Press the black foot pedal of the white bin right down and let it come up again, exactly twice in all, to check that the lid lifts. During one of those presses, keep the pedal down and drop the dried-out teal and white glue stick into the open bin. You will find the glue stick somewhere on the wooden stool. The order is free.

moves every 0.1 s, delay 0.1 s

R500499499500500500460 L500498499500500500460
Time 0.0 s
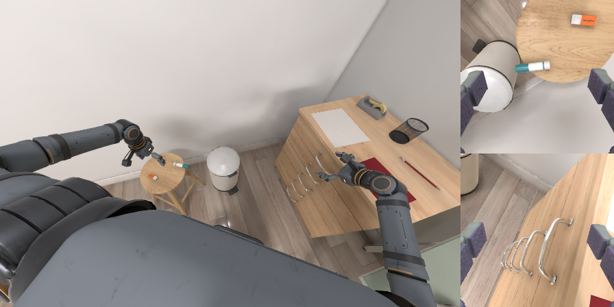C558 R604649331478565573575463555106e592612212 L405664342500600500405500532106e379564278

R496500500500499501460 L500498499500502501460
R490500502499497501460 L502497501499504502460
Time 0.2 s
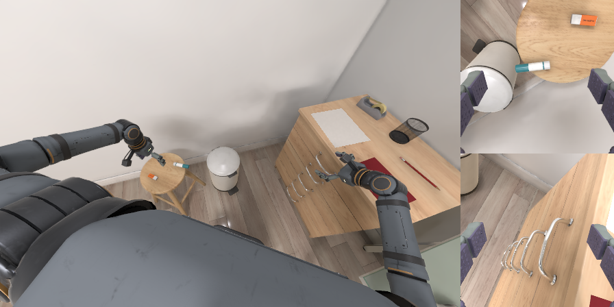C558 R604649331478565573575463555106e591612212 L405664342500600500405500532106e379564278

R476502506499494503460 L504495504498509505460
R461503511498490505460 L507493508496515508460
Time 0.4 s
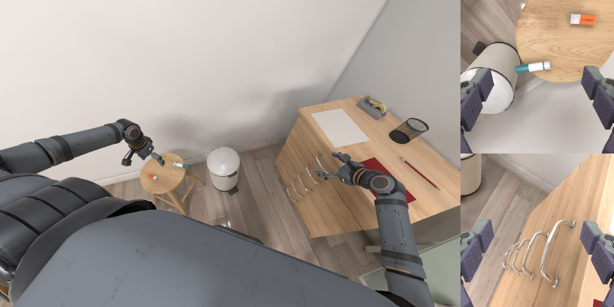C558 R602649332476565572574464557088e591613213 L405664343499600499406499535089e379566277

R447506515497487507460 L510491512494522512470
R439507517496484509460 L514488516493528516500
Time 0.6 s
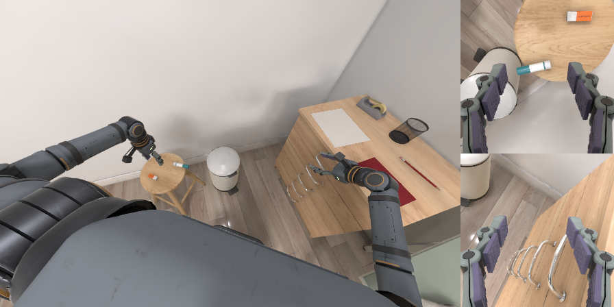C558 R593650335468565569571468563055e585617219 L406662345492600497412494547053e383581274

R434507518495483510460 L517486519491532518500
R433506518495482510460 L518484520490534520500
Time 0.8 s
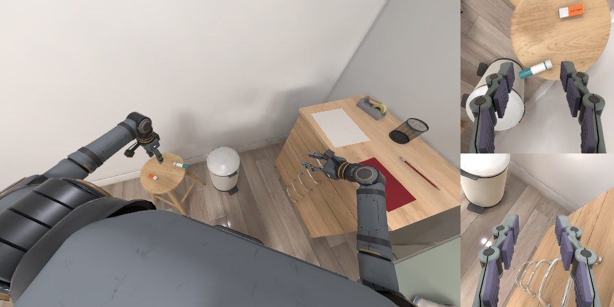C558 R584651337461565565567472569034e582618222 L408661347484599495420490559052e387588274

R432506518495482509473 L519483520490535520500
R432506518496482509500 L519482520490535520500
